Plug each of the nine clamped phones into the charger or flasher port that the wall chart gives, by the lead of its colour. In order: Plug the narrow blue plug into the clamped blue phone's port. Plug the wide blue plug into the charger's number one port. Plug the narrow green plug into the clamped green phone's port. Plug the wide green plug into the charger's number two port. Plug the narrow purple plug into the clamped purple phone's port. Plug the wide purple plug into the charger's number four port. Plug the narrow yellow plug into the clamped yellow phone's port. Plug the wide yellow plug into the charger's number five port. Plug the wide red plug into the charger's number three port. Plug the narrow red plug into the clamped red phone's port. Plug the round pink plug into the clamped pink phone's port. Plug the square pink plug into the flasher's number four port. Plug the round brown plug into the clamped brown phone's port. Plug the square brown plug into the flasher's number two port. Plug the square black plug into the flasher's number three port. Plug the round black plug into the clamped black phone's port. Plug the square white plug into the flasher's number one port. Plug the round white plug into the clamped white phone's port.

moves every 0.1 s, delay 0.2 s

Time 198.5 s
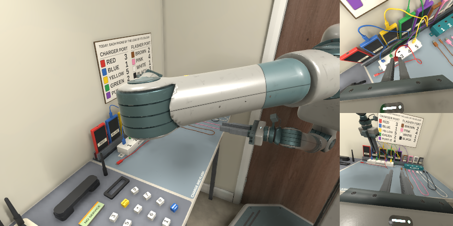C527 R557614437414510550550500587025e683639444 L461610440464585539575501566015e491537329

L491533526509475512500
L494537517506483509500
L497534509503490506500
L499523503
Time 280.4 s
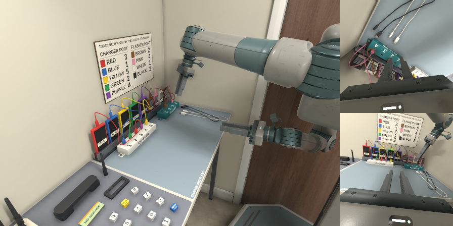C527 R557614437414510550550500587025e683639443 L511608520469594489534500406027e525523445

L514499526500539505500
L515500527501539504500
L516504528501539503500e499499499
L516514527501538502500
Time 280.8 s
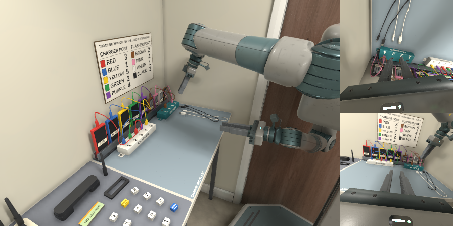C527 R557614437414510550550500587025e683639443 L514608529461592503491500400027e526521446

L514526525501535502500
L512538520501528501500
L509543515501520501500
L506538509501512501500
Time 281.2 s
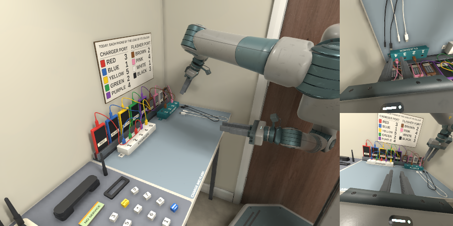C527 R557614437414510550550500587025e683639443 L519613538463591519452499412027e526522446

L504528504
L502516501
L501506499501501500500
L500502499
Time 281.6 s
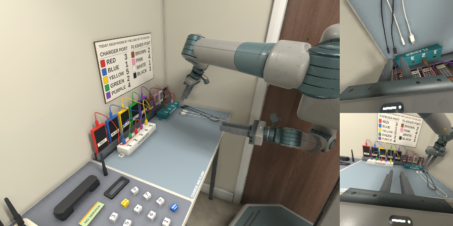C527 R557614437414510550550500587025e683639443 L521625541466591525440499420027e527531447

hold
hold
hold
hold
hold
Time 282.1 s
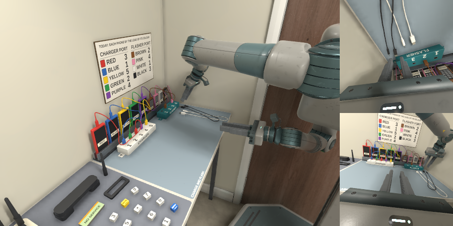C527 R557614437414510550550500587025e683639443 L520626541466590526440500420027e526532447

L500498500
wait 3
L500502499502499502497
L500505500504499506500
L499511500508498512500
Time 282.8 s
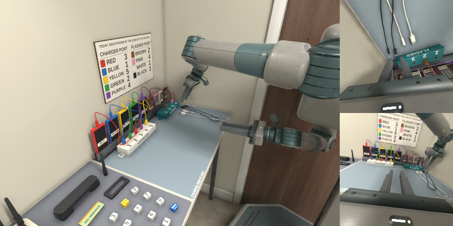C527 R557614437414510550550500587025e683639443 L520626541466590526440500420027e526532447

L499516501512497516500
L499518501514497518500
L500519501513497516500e512522508
L501516501509498512500e508524503
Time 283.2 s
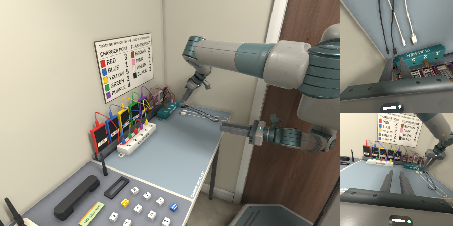C527 R557614437414510550550500587025e683639443 L520629541456585531441499419024e528533448

L501515500505499507500e504525500
L501513499e502521499
L501512499
L500509499
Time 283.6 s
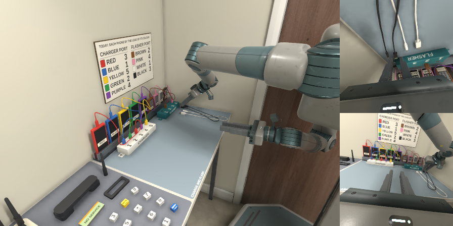C527 R557614437414510550550500587025e683639443 L520635542444573538444500417024e531539450

L501507500
hold
hold
L500499499
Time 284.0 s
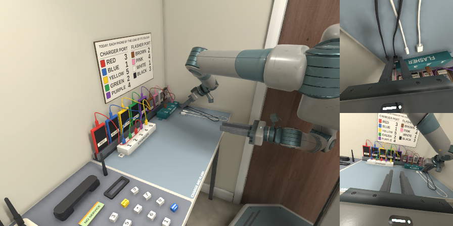C527 R557614437414510550550500587025e683639443 L520639542443573539444500417024e531543450

hold
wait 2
L500499499501500500476
hold
hold
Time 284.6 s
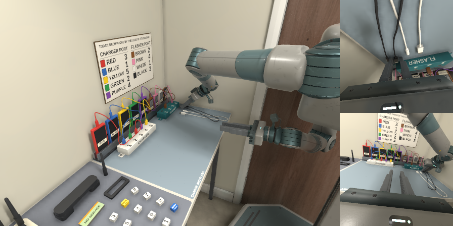C527 R557614437414510550550500587025e683639443 L520639542443573539444500417024e531544450

L501499499
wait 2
L501498499
L501495499
L500489499
L499477497499499500500
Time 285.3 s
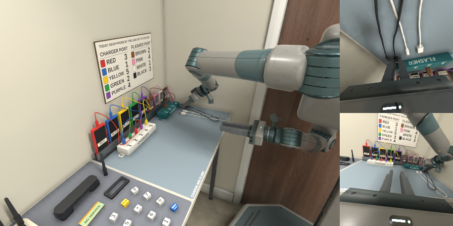C527 R557614437414510550550500587025e683639443 L520639542443572539444500417014e531544450

L499466494499497499500
L501454488497490496500
L502444483496483493500
L505435477494473488500
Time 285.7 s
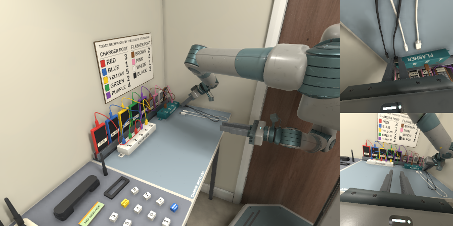C527 R557614437414510550550500587025e683639443 L519634541443573538444500417014e530540449

L507429472493465484500
L510424468494459480500
L512421466495456478500
L513419464498455477500
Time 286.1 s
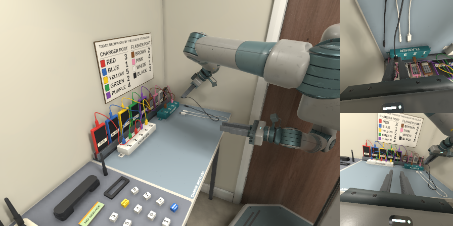C527 R557614437414510550550500587025e683639443 L520615535444580521466501406014e529527449

L514418464500455477500
L515418467503455478500
L517418471506454478500
L521419475509454479500
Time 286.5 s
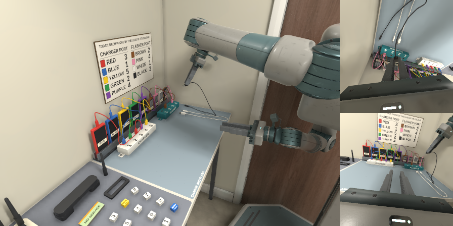C527 R557614437414510550550500587025e683639443 L524591525461592496513501401014e528515447

L522418478511454480500
L524419480513455482500
L524418481515455484500
L525418480518455486500e477459454
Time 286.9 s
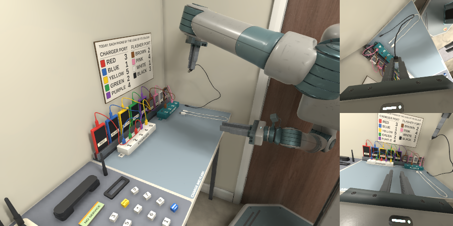C527 R557614437414510550550500587025e683639443 L529565517486599492559501419014e523503439

L524418479519454488500e478457449
L524418479521454490500e482455446
L523419478522455492500e489452446
L523419479522455496500e498450448
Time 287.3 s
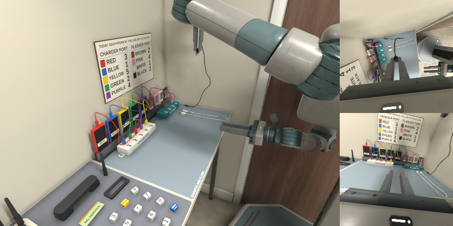C527 R557614437414510550550500587025e683639443 L537540511502600508590502457014e516491425

L523420478522456498500e508447452
L521425480520459501500
L519434482518463503500
L514449487513472503500
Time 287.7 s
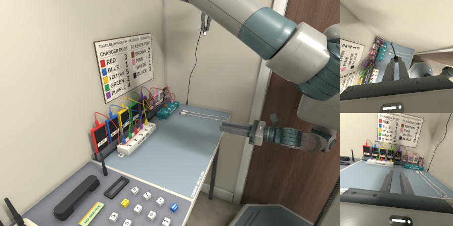C527 R557614437414510550550500587025e683639443 L543514505497595532600501506014e514475408

L510465491509480503500
L505480495505489502500
hold
hold
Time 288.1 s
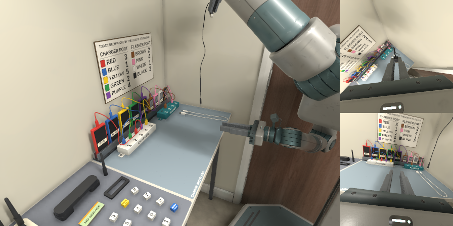C527 R557614437414510550550500587025e683639443 L548496500481588544592500540014e521461400

hold
L502499499
hold
hold
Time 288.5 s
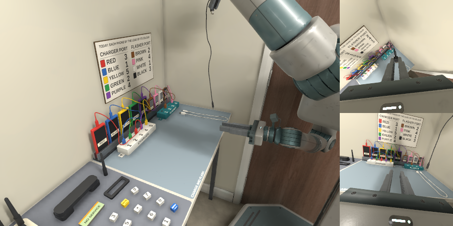C527 R557614437414510550550500587025e683639443 L549494499478587545590500544014e523459399

hold
L502500500
hold
hold
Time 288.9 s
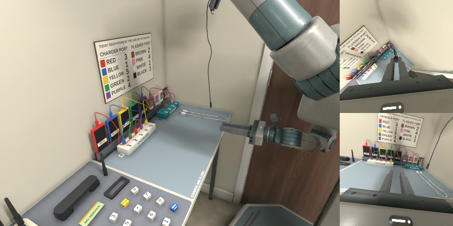C527 R557614437414510550550500587025e683639443 L549494499478586545590500544014e523459399

hold
L502499499
hold
hold
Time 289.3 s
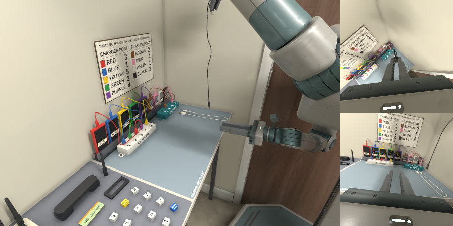C527 R557614437414510550550500587025e683639443 L549494499478586545590500544014e523459399

hold
hold
hold
hold
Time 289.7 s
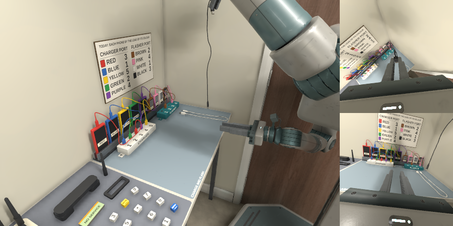C527 R557614437414510550550500587025e683639443 L549494499478587545590500544014e523459399

hold
hold
hold
hold
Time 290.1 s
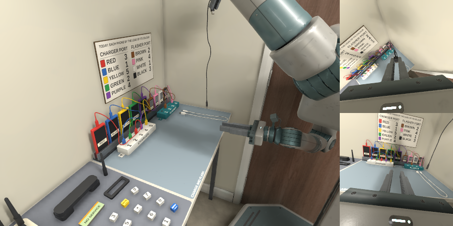C527 R557614437414510550550500587025e683639443 L549494499478587545590500544014e523459399

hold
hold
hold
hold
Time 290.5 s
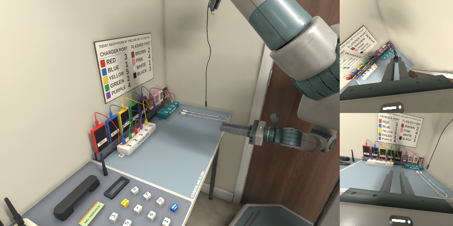C527 R557614437414510550550500587025e683639443 L549494499478587545590500544014e523459399

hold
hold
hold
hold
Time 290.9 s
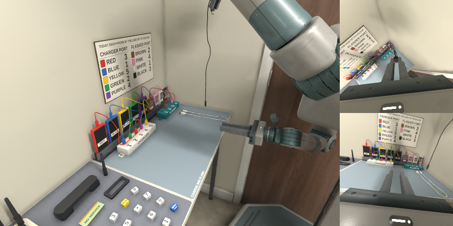C527 R557614437414510550550500587025e683639443 L549494499478587545590500544014e523459399

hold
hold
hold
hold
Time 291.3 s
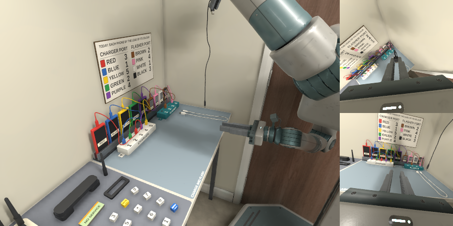C527 R557614437414510550550500587025e683639443 L549494499478587545590500544014e523459399

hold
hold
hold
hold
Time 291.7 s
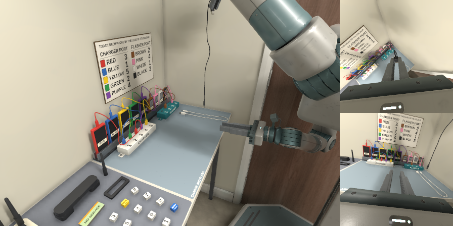C527 R557614437414510550550500587025e683639443 L549494499478587545590500544014e523459399

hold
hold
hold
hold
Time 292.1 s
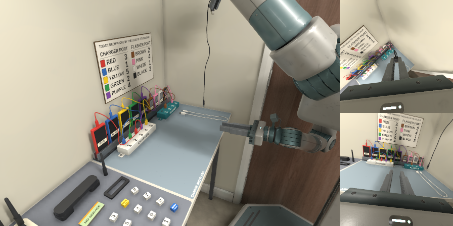C527 R557614437414510550550500587025e683639443 L549494499478587545590500544014e523459399

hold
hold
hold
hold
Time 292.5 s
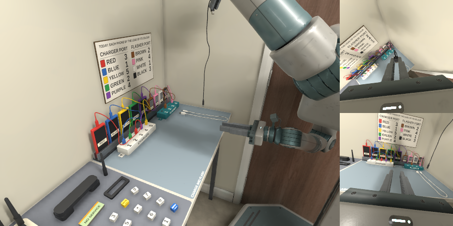C527 R557614437414510550550500587025e683639443 L549494499478587545590500544014e523459399

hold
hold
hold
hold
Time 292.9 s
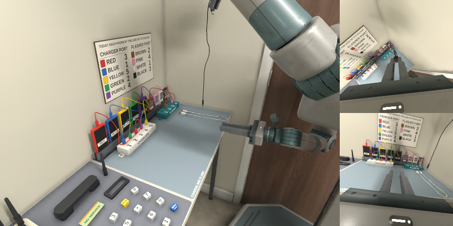C527 R557614437414510550550500587025e683639443 L549494499478587545590500544014e523459399

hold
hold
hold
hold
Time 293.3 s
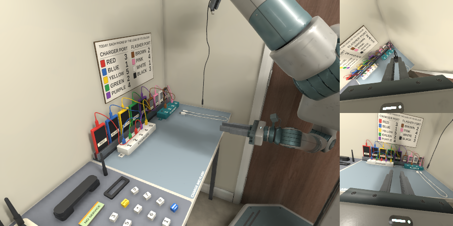C527 R557614437414510550550500587025e683639443 L549494499478587545590500544014e523459399

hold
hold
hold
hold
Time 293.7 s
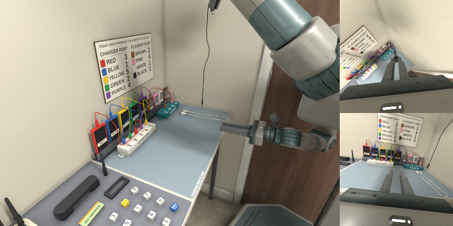C527 R557614437414510550550500587025e683639443 L549494499478587545590500544014e523459399

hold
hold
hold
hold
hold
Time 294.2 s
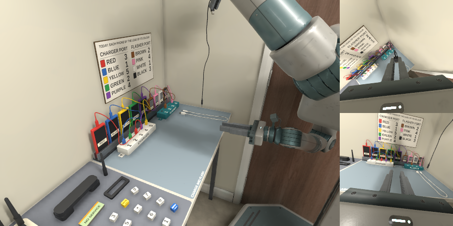C527 R557614437414510550550500587025e683639443 L549494499478587545590500544014e523459399

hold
L500500497501499500500
L498502493501498500500
L494505485502496501500
L490508477502494501500
L486510470503491502500
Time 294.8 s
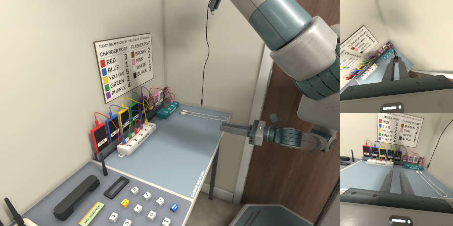C527 R557614437414510550550500587025e683639443 L549495499477586545589500545014e522459398

L483512466503490502500
L483512466503490502500
L484512468503491502500
L485512470503491502500e491501472
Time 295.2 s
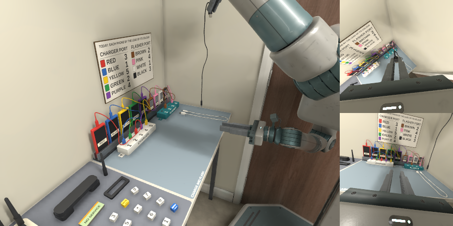C527 R557614437414510550550500587025e683639443 L545498491472584546585500552014e519459391

L485513470502491502500
L485515467502490502500
L484520465503490503500
L484528467503490503500
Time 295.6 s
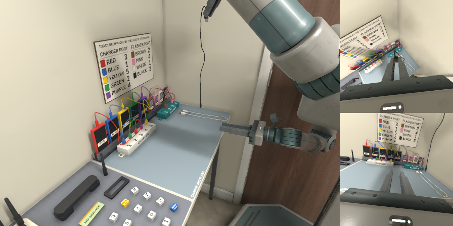C527 R557614437414510550550500587025e683639443 L539502481466582546580499560014e515460381

L486534471502492503500
L490534479501494502500
L495531487500496501500
L499522494e495506499
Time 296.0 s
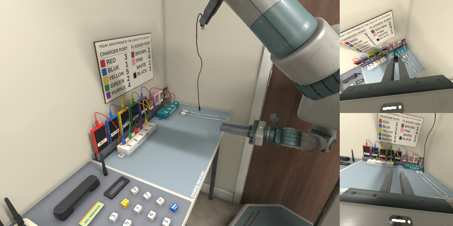C527 R557614437414510550550500587025e683639443 L534510470459579545573499568014e512462373

L501514497500499500500e497503500
L502508499
L502505499
L502504500
